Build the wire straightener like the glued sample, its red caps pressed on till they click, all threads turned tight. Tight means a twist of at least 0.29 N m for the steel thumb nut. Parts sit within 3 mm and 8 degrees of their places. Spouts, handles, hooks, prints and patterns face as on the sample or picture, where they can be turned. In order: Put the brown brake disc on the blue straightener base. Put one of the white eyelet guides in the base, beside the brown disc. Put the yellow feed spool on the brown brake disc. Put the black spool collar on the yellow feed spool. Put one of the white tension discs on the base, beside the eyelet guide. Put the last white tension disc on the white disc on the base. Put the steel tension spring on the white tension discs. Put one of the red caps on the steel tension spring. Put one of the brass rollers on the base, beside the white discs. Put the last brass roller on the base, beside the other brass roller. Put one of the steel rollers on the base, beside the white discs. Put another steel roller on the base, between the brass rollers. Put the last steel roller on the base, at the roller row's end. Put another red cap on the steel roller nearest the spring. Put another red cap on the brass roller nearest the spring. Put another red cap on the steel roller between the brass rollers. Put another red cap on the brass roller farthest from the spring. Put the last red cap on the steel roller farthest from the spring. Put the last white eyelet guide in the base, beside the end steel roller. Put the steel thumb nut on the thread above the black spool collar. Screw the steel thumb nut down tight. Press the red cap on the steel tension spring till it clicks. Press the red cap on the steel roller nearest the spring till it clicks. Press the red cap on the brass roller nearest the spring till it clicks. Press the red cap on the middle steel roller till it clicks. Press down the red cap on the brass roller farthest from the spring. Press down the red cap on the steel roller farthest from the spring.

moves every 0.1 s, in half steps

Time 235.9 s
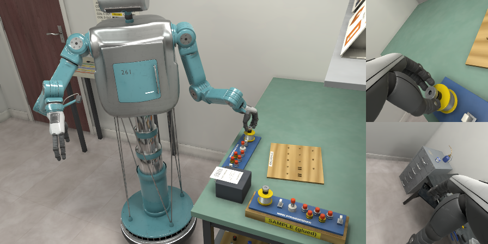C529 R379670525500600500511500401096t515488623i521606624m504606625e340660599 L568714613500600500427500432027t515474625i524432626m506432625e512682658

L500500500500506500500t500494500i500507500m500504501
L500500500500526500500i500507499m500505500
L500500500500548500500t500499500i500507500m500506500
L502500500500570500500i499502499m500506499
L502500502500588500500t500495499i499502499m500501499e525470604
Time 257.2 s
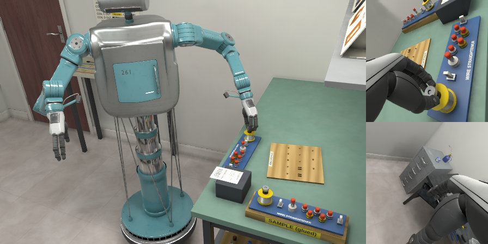C529 R379670525500600500511500401096t515488623i521606624m504606625e340660599 L567714614500600500465500594016t516469624i524438626m506437625e547637701

L502498500500474500500t500501500i500499500m500499500e448560509
L502498500500452500500t500501500i500498500m500498500
L502500500500430500500t500502499m500498499
L500500498500414500500t500502500i500498500m500497500
L498500498500404498500t500504500i500496500m500497500
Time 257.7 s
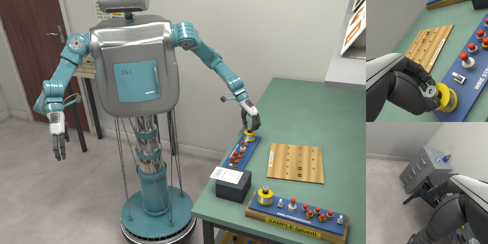C529 R379670525500600500511500401096t515488623i521606624m504606625e340660599 L568714614499600500432500573022t516471624i525435626m506434625e528659699

L498500498500402498500t500503500i500497500m500499500
L498500498500404500500e440576409
L500500498500404500500e471556406
L500502498502404500500t499500500i499500499e499538409
L500500498502404500500e504532403
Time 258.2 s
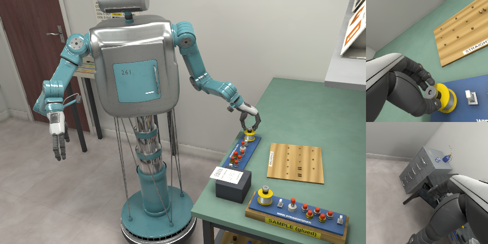C529 R379670525500600500511500401096t515488623i521606624m504606625e340660599 L567714613499600499401499485027t516475624i524432626m506432625e514677677

L502498500502404498500
L500500500502410498500
L500500498502442500500
hold
hold
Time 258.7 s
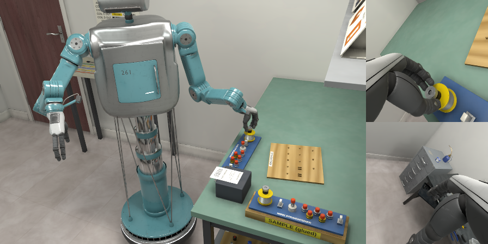C529 R379670525500600500511500401096t515488623i521606624m504606625e340660599 L568714613500600500427500431027t515475624i524432625m506432625e512682657

hold
hold
Lt500494500i500504500m500505500
L502502500500506500500
L502502500500524500500m500505500e509494532
